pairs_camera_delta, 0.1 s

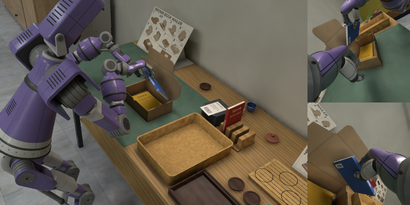R -22 -132 1639, 64 59 50, 68 -73 -1, 6, tips 17 36 124, 19 58 125, 3 56 125, -12 54 121. L -164 -161 1821, 11 84 53, -83 -21 52, 33, tips 16 -23 124, 21 -71 125, 4 -71 125, -13 -72 121. Base. Camera 1894, 4 -80 -60

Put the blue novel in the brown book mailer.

R: position x=-17 y=-13 z=+44 rotation rx=-7.8 ry=-4.1 rz=-2.9 grip=-6 thumb thumb_x=+1 thumb_y=+40 thumb_z=-22 index index_x=+0 index_y=-25 index_z=-12 middle middle_x=+2 middle_y=-11 middle_z=-5 ring ring_x=+1 ring_y=-4 ring_z=-2 | L: position x=+0 y=+0 z=+0 rotation rx=-0.1 ry=+0.0 rz=+0.0 thumb thumb_x=+0 thumb_y=+1 thumb_z=-1 index index_x=+0 index_y=+0 index_z=+0 middle middle_x=+0 middle_y=+0 middle_z=+0 ring ring_x=+0 ring_y=+0 ring_z=+0 | base forward=+0 left=+0 turn_left=+0.0
